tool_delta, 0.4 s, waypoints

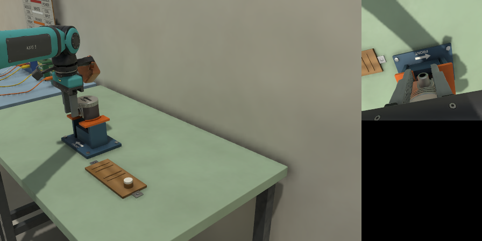R -350 435 1075, -1 100 0, -67 0 74, 34. Camera 571, 0 40 92, 100 1 0

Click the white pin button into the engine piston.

R516336492500500500500
